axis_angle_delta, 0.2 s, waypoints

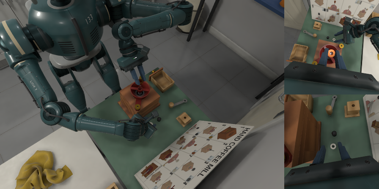R 539 89 49, -13 57 -81, 97 22 0, 40. L 410 117 232, 56 2 -83, 5 -100 1, 22. Base. Camera 731 -138 849, -37 31 -87, 58 81 4

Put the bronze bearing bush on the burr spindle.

right position: 0.0 0.0 0.0; rotation: -0.03 -0.09 -1.00 0.1
left position: 0.0 0.0 -0.1; rotation: 0.89 -0.45 -0.10 0.2; gripper: 0.0
base: 0.0 0.0 0.0
